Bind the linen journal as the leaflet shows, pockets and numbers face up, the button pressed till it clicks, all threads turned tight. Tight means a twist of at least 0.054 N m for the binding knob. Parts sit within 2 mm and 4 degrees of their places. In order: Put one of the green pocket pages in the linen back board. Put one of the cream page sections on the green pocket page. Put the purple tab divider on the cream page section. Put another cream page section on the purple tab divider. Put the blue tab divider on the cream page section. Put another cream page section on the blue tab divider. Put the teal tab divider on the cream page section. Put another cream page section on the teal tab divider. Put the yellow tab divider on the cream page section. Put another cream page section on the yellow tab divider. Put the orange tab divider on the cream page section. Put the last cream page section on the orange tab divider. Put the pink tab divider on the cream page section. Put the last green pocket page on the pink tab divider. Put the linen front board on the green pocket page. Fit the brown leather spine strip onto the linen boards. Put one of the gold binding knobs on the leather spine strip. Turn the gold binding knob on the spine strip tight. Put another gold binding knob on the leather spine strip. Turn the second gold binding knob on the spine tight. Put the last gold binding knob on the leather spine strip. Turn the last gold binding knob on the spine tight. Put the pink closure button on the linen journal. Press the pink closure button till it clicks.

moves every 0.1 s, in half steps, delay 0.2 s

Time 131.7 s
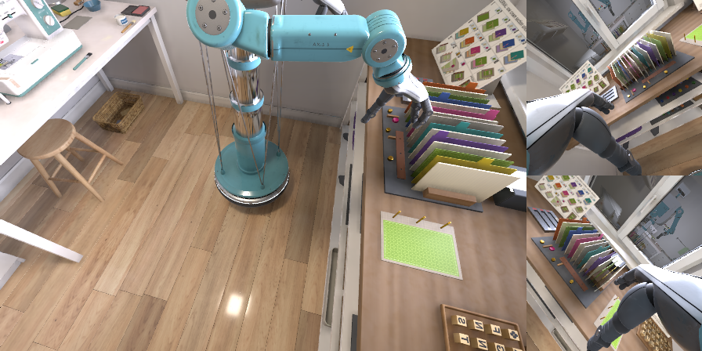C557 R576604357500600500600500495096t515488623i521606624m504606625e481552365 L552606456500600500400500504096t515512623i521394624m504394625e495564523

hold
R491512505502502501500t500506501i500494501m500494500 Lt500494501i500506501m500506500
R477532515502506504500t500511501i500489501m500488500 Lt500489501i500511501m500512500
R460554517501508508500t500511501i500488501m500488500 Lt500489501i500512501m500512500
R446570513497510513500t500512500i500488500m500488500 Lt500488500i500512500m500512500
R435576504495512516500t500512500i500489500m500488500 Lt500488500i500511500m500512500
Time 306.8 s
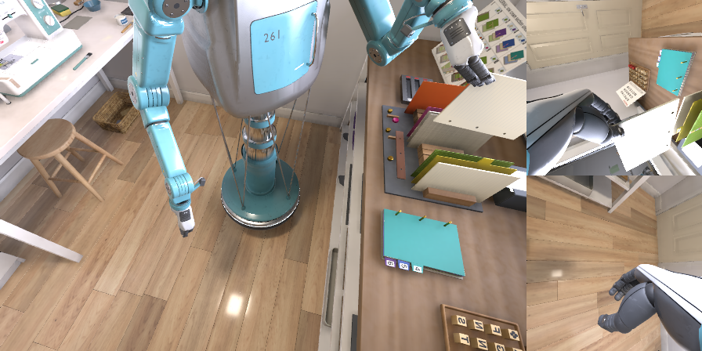C557 R423712336454584530529546416040t515519625i521574625m504575626e418613394 L614580361580556479526499596000t516458624i521446625m505445625e597605439

B524450479
B526445477
B527442475
B527440474
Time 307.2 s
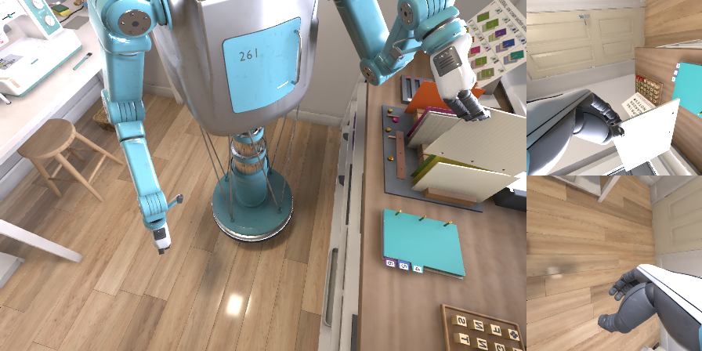C557 R405712320456584533524546414040t515519625i521574625m504575626e404613379 L598580333578556474532499595000t516458624i522446625m505445625e586605414

B527440474
B527440475
B527442475
B525445476
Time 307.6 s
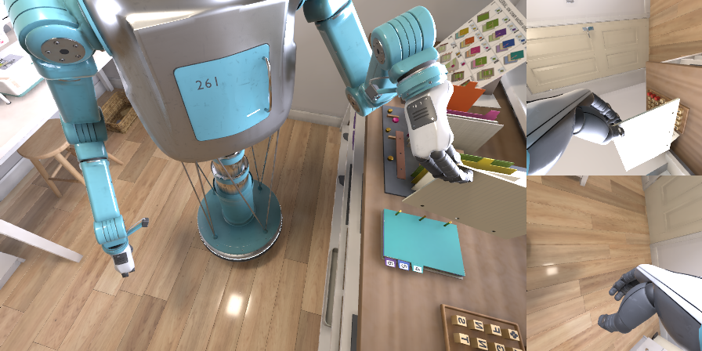C557 R378712300460584537516546413040t515519625i521574625m504575626e380613357 L571580296576556467541499591000t516458624i522446625m505445625e564605374

B523449478
L500498503498500499500 B521454480
B519460483
B516466486
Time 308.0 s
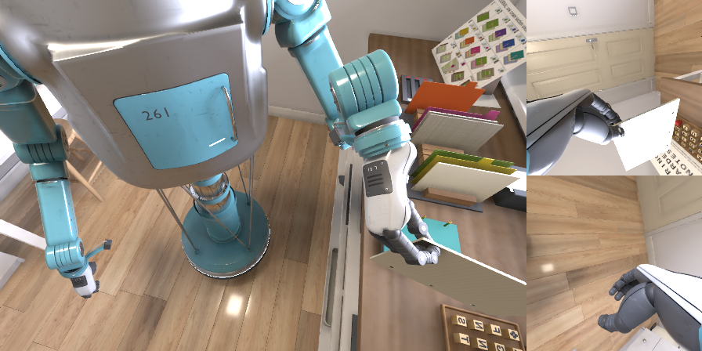C557 R358712288462584539510546412040t515519625i521574625m504575626e366613346 L550580272574556462546499589000t516458624i522446625m505445625e550605353

B513474489
B509482492
B504490496
hold
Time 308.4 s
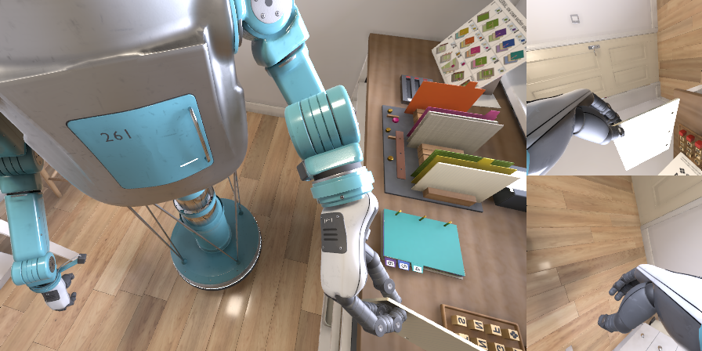C557 R344712280464584541507546412040t515519625i521574625m504575626e352613337 L535580255572556459550499587000t516458624i522446625m505445625e537605334

hold
hold
hold
hold
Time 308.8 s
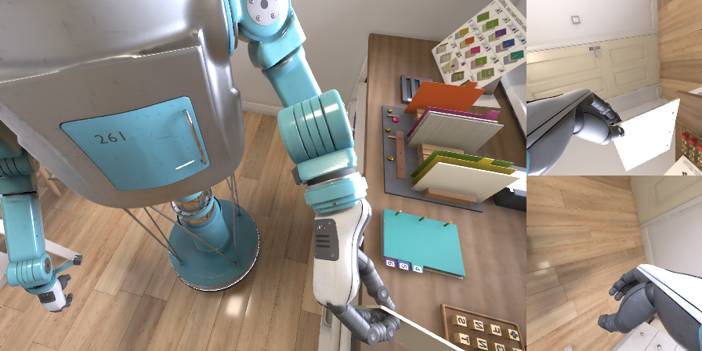C557 R343712280464584541506546411040t515519625i521574625m504575626e351613336 L534580255572556459550499586000t516458624i522446625m505445625e536605333

hold
hold
hold
L508518506508500496500
L519538515518498491500
